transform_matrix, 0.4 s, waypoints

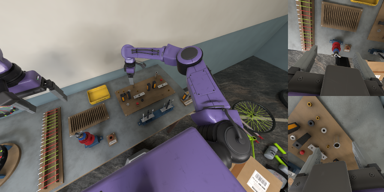R 625 -194 104, -1 0 -100, 88 -48 -1, 82. L 443 201 312, 0 0 -100, 0 -100 0, 94. Base. Head -27 55. Camera 116 -33 620, 52 -26 -82, -45 -89 0
right matrix: 0.483 0.875 -0.009 0.625 0.876 -0.483 0.003 -0.194 -0.002 -0.009 -1.000 0.104; gripper: 0.082
left matrix: 1.000 0.000 0.000 0.443 0.000 -1.000 0.001 0.201 0.000 -0.001 -1.000 0.312; gripper: 0.094
base: 0.000 0.000 0.000
head: -0.470 0.953

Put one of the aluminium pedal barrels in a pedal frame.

right matrix: 0.475 0.880 -0.002 0.626 0.880 -0.475 0.003 -0.194 0.002 -0.003 -1.000 0.098
left matrix: 1.000 0.000 0.000 0.442 0.000 -1.000 0.000 0.201 0.000 0.000 -1.000 0.312
